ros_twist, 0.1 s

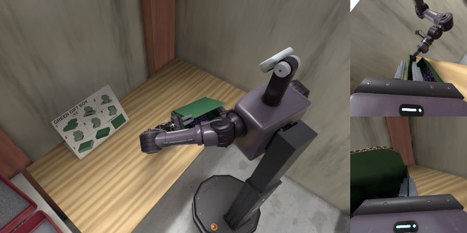R 443 -139 915, 100 -6 1, -6 -100 -7, 2. L 406 125 987, -2 -100 0, -54 1 -84, 19. Base. Camera -292 684 2073, 54 -34 -77, -52 -85 1

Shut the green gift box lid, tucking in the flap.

right_twist: {linear: {x: 0.000, y: 0.000, z: 0.000}, angular: {x: 0.00, y: 0.00, z: 0.00}}
right_gripper: {position: 0.004}
left_twist: {linear: {x: 0.000, y: 0.000, z: 0.000}, angular: {x: 0.00, y: 0.00, z: 0.00}}
left_gripper: {position: 0.000}
cmd_vel: {linear: {x: 0.000, y: 0.000}, angular: {z: 0.00}}
